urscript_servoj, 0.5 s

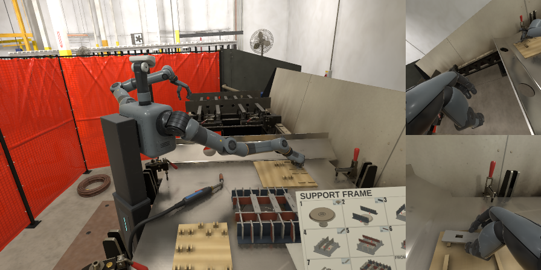R joints 44 27 1 33 -1 -42 83, 754 -518 36, 47 20 -86, 32 -95 -4, 9, tips 18 29 123, 25 65 125, 6 44 72, -13 40 65. L joints 74 101 -45 126 103 -69 28, 514 242 425, 0 -1 -100, -92 39 0, 45, tips 17 -16 123, 26 -78 125, 6 -77 125, -15 -78 121. Torso joints 807. Base. Camera -541 -1021 714, 65 68 -34, 70 -71 -5
servoj([0.7697, 0.4733, 0.0136, 0.5689, -0.0238, -0.7267, 1.4537]) # right
rq_move(231) # right
set_thumb([0.018, 0.029, 0.123]) # right
set_index([0.025, 0.065, 0.125]) # right
set_middle([0.006, 0.044, 0.072]) # right
set_ring([-0.013, 0.040, 0.065]) # right
servoj([1.2965, 1.7584, -0.7800, 2.1943, 1.7930, -1.1992, 0.4886]) # left
rq_move(136) # left
set_thumb([0.017, -0.016, 0.123]) # left
set_index([0.026, -0.078, 0.125]) # left
set_middle([0.006, -0.077, 0.125]) # left
set_ring([-0.015, -0.078, 0.121]) # left
set_torso([0.807])
set_base([0.000, 0.000, 0.0000])

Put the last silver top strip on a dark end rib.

servoj([0.7510, 0.4754, 0.0268, 0.6329, -0.0251, -0.7734, 1.4412]) # right
rq_move(255) # right
set_thumb([0.021, 0.056, 0.113]) # right
set_index([0.023, 0.039, 0.114]) # right
set_middle([0.006, 0.044, 0.067]) # right
set_ring([-0.013, 0.040, 0.059]) # right
servoj([1.2969, 1.7594, -0.7795, 2.1948, 1.7938, -1.1993, 0.4885]) # left
set_index([0.027, -0.078, 0.125]) # left
set_ring([-0.015, -0.078, 0.120]) # left
set_base([0.000, 0.000, -0.0005])
